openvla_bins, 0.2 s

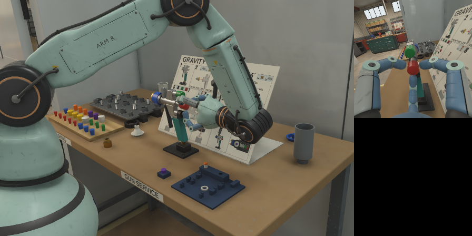R 23 -38 1012, -67 -22 70, 59 41 70, 31, tips 0 -24 133, 20 12 133, -20 12 132. Base. Camera 1268, -7 -93 -35

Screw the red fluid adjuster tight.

128 128 128 188 147 64 56 128 128 128 128 128 128 128 128 128 128 128 128
